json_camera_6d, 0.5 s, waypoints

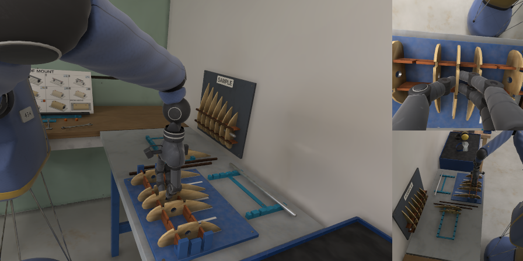R -88 187 747, -13 93 35, -46 -37 81, 0, tips 0 -13 176, 15 10 177, -15 9 178. Base. Camera 497, 11 -94 -32
{"arm": {"position": [-0.088, 0.187, 0.747], "rotation": [-0.880, 0.056, -0.471, -0.455, -0.374, 0.808], "gripper": 0.000, "thumb": [0.000, -0.013, 0.176], "index": [0.015, 0.010, 0.177], "middle": [-0.015, 0.009, 0.178]}, "base": [0.000, 0.000, 0.000]}

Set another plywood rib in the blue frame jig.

{"arm": {"position": [-0.090, 0.194, 0.749], "rotation": [-0.881, 0.057, -0.470, -0.455, -0.375, 0.807], "gripper": 0.000, "thumb": [0.000, -0.008, 0.174], "index": [0.015, 0.005, 0.176], "middle": [-0.015, 0.004, 0.176]}, "base": [0.000, 0.000, 0.000]}
